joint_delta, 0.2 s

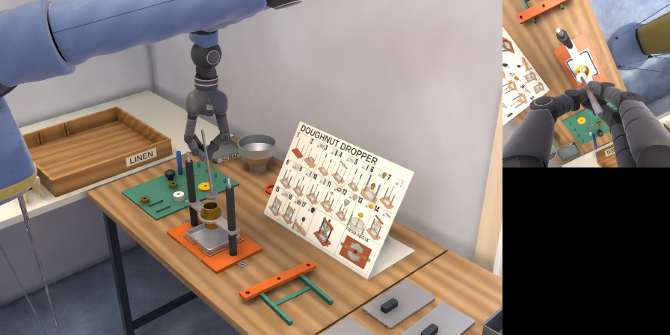R joints 107 37 -119 120 -68 6 26, 620 -172 284, -8 0 -100, -81 59 7, 0, tips 0 -7 175, 15 11 178, -15 1 174. Torso joints 887. Base. Camera -269 -1366 1036, 58 66 -48, 74 -67 -3

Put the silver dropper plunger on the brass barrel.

R500501500498499504498501t500525486i500472485m500485491 B500500500
